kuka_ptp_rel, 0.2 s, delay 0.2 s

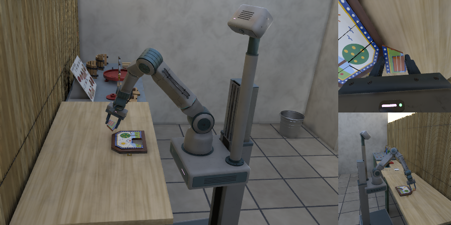R joints 3 39 -48 117 68 29 19, 460 -340 75, 27 -23 -94, 84 -41 34, 50. Torso joints 529. Base. Camera 607 1358 895, -25 -88 -40, -97 25 6

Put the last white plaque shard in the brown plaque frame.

PTP_REL {A1 -4.60, A2 -4.28, A3 -2.27, A4 6.94, A5 -5.50, A6 -1.26, A7 -1.33}
GRIP(38.3)
